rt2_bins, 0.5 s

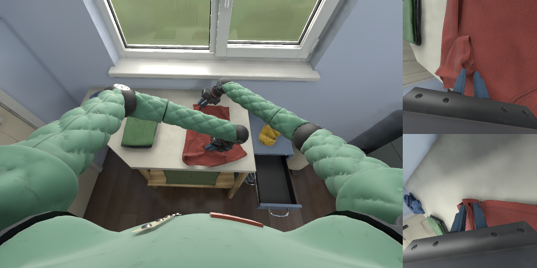R 876 -1 808, 7 61 -79, -8 -78 -62, 18. L 562 -43 808, 7 61 -79, -5 -79 -62, 18. Base. Head 0 57. Camera 136 -2 1633, 53 0 -85, 0 -100 0

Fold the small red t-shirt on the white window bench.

0 124 92 150 77 136 128 185 126 92 149 76 130 143 195 128 128 128 128 128
